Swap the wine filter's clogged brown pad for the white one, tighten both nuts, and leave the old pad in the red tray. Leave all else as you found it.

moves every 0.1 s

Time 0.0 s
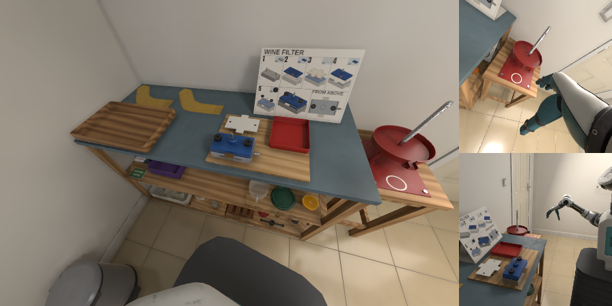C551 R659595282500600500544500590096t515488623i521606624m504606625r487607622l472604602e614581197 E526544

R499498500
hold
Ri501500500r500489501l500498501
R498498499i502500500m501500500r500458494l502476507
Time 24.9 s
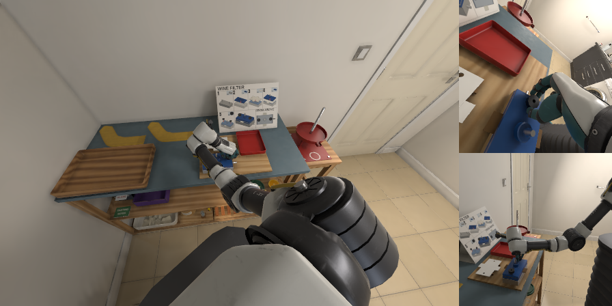C550 R497661382500600500600500506028t515525625i524568626m507568625r490540566l479539559e506618308 E459550

Rt502518495i499491497m499493497r500500497l500500497
Rt502525492i498487496m499489496
R499498499500491500500m500492497r500500497l501500497
R499499499500471500500t503524492i498486496m500491497r500500497
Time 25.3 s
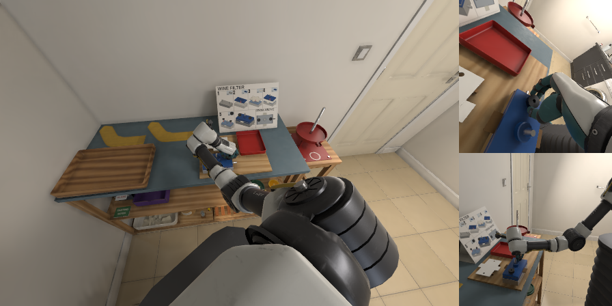C550 R497661382500600500600500509024t515527624i524567625m506566624r490540563l479539556e507619307 E459550

R500499498500452500500l501501498
R500498498500442500500r500500497l500500498
R500498498500441500500l500500498
R500499499500441500500r500501497l500500498
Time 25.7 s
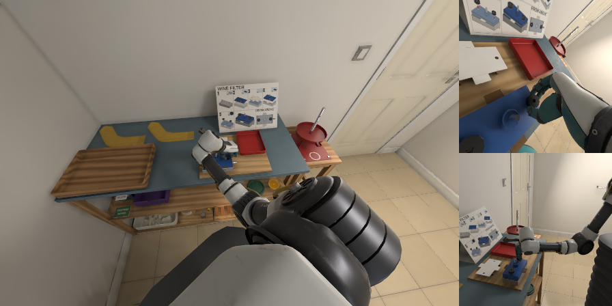C550 R497661382500600499572500569024t516528624i524567625m506566624r490540559l479540553e518627296 E459550

R499499499501441501500
R499498499501441501500
R499498499500441501500t501523493r500501499l500501499
R499498499500441500500
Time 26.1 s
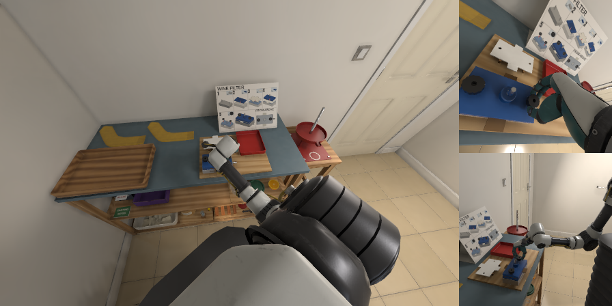C550 R497661383500600500504500600024t516528624i524567625m506566624r490541557l479540552e538630292 E459550

R499499499500442500500
R499499498500443501500r499501499l500501499
R499498498500445501500t501521493i498486496m500492497
R499499498499446501500i498487496r500501499
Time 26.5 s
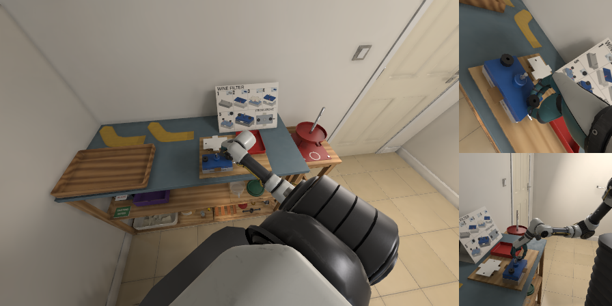C550 R497661382501600500435500576024t514528624i524567625m506566624r490542556l478542551e559621299 E459550

R499499498499448501500t503520494r500501499
R499498499499449501500
R499498498500450501500t503521493m500491497
R498498498500462501500
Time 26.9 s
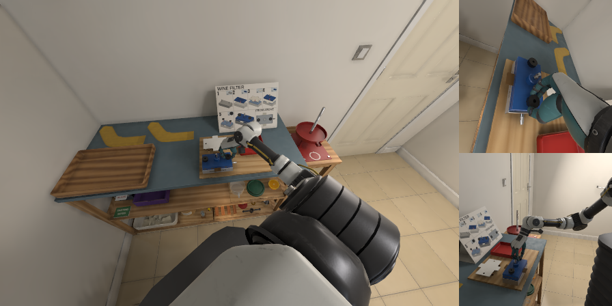C550 R497661382500600500402500519024t514528624i524566625m506566624r490543556l478542551e561612311 E459550

R498498498500480501500t503523493i498486496m500491497
Rt503523492
Rt503524492
Rt503523492i498487496
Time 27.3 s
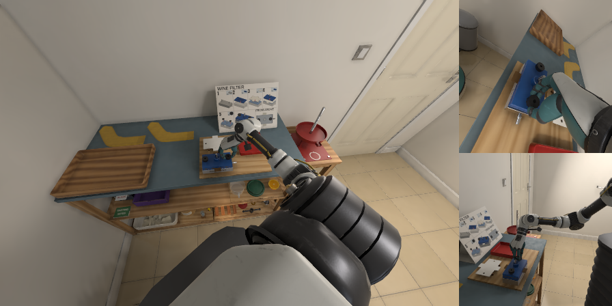C550 R497661382500600500400500502024t514527624i524566625m506566624r490543556l478542551e558612314 E459550

Rt502515496i499492498m500494498
Rt500504499i500498499m500499499
R499498498500507500500t500499500i500502500m500502500
R499499498500523499500t500497500i500504500m500504500
R500499498500540499500t501495500i500506500m500506500r500500501l500500501
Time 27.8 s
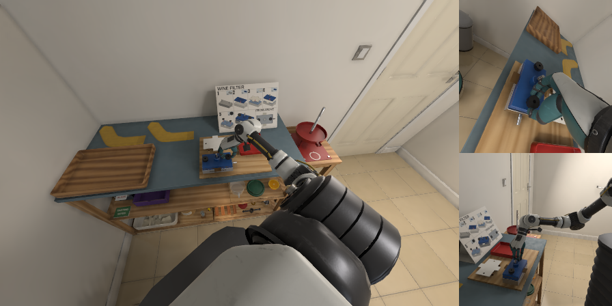C550 R497661382500600500401500512029t513524624i524568625m506568624r490543556l478542551e560612312 E459550

R499499498500549500500m500505501r500499504l500498504
R499498499500551500500r500497505l500499503
R499498499501552500500m501501501r500498506l501498505
R499498500501555500500r500499503l501500503
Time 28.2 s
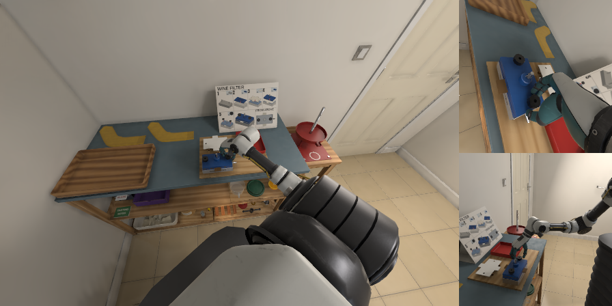C550 R497661382500600499427501569037t515520624i524573625m506573625r490540561l478540555e560619302 E459550

R499498500501557500500r500500502l500500503
R498498500501559500500r500500502l500500502
R499498500501560499500t500501500
R499498500501560499500r500500502l500500501
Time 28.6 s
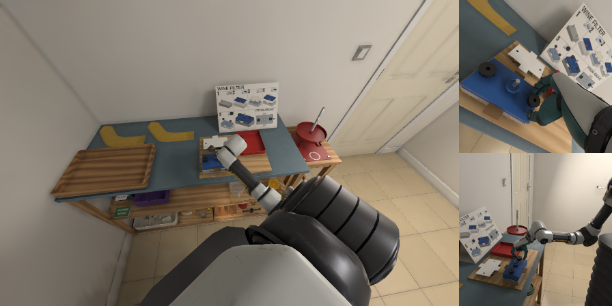C550 R497661382499600499493501600038t515520624i524573625m507573625r490540564l478540558e542629292 E459550

R499498500501559498500r500500502l500500501
R499498500500560499500
R499497499500559499500
R499497500501559499500l501499501
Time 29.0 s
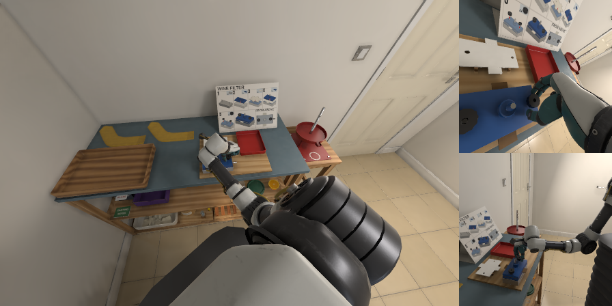C550 R497661382498600499564502577037t515521624i524573625m507573625r490540566l478540559e521628295 E459550

R499497499501559498500
R499497500500560498500
R499496499500548499500
R500496499500528499500
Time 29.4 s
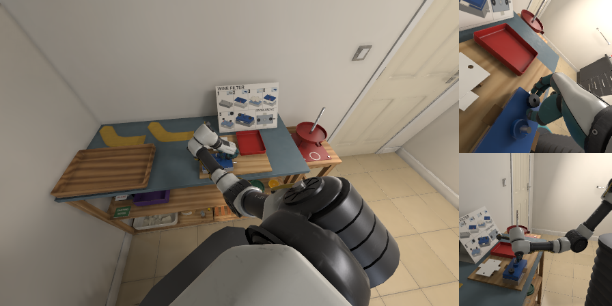C550 R497661382499600500599501514037t515521624i524573625m507573625r490540566l479539560e507620307 E459550

hold
hold
hold
Rt500504500i500495500m500495500
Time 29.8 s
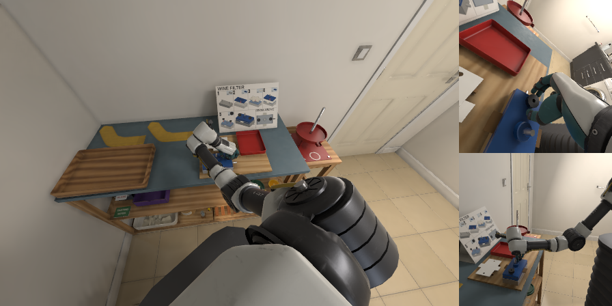C550 R497661382500600499600500506037t515521624i524573625m507573625r490540566l479539560e506618308 E459550

hold
Rt500504500i500495500m500494500
Rt500504500i500496500m500496500
Ri499500500
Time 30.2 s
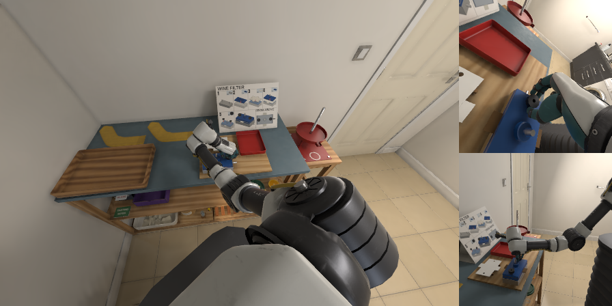C550 R497661382500600499600500506027t515526624i524568626m507567626r490540566l479539560e506618308 E459550

Ri499498500m500497499
Rt501512497i499493498m499493497r500501498l500501498
Rt502521493i499488496m499489495r500500497l501500497
R500498499501497500500t502524492i499487496m499488495r500500497l501500497
R500498499501479500500t502524492i498486496m500487495r500500497l501500497
R500498499501459500500r500500497
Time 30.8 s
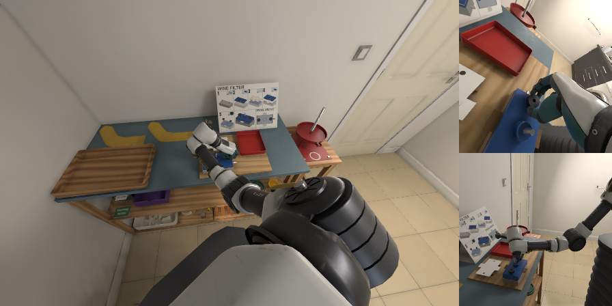C550 R497661382500600500599500514023t515528624i524567625m506565625r490540562l479539556e507620306 E459550

R500498499500445500500r500500497l500500498
R500498499500442500500r500500497l500500498
R500498499500441500500
R499498499501442500500t503522493i498488497m499488496r500501497l500501498
